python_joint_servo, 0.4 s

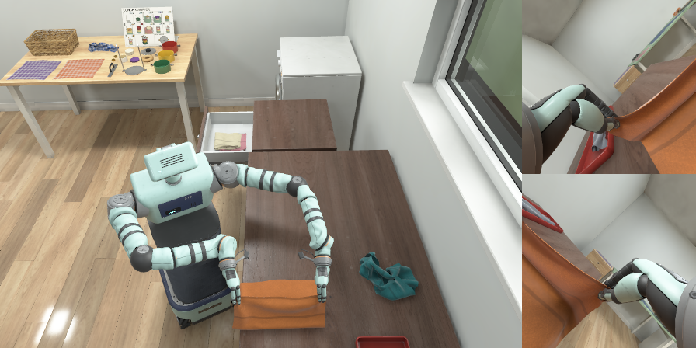R joints 114 23 -86 88 71 -120 145, 638 60 921, 53 -12 -84, 82 -19 54, 0, tips 13 34 105, 17 44 106, 3 38 105. L joints 83 74 -63 71 126 -24 -25, 759 328 921, 49 -24 -84, -75 37 -54, 0, tips 11 -31 105, 15 -40 104, 3 -40 106. Torso joints 121. Base. Camera 1270 -96 2169, -66 28 -70, 42 91 -3
right.servo_j([1.995, 0.395, -1.493, 1.538, 1.234, -2.086, 2.535])
right.gripper.move(0.000)
right.move_thumb(0.013, 0.034, 0.105)
right.move_index(0.017, 0.044, 0.106)
right.move_middle(0.003, 0.038, 0.105)
left.servo_j([1.455, 1.294, -1.107, 1.238, 2.204, -0.415, -0.435])
left.gripper.move(0.000)
left.move_thumb(0.011, -0.031, 0.105)
left.move_index(0.015, -0.040, 0.104)
left.move_middle(0.003, -0.040, 0.106)
torso.move(0.121)
base.move(0.000, 0.000, 0.000)

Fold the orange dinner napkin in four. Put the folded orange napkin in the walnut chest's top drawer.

right.servo_j([1.982, 0.345, -1.528, 1.608, 1.297, -2.204, 2.693])
right.move_thumb(0.014, 0.051, 0.099)
right.move_index(0.016, 0.032, 0.102)
right.move_middle(0.004, 0.034, 0.102)
left.servo_j([1.293, 1.393, -1.011, 1.386, 2.257, -0.363, -0.530])
left.move_thumb(0.014, -0.047, 0.099)
left.move_index(0.016, -0.031, 0.101)
left.move_middle(0.004, -0.033, 0.102)
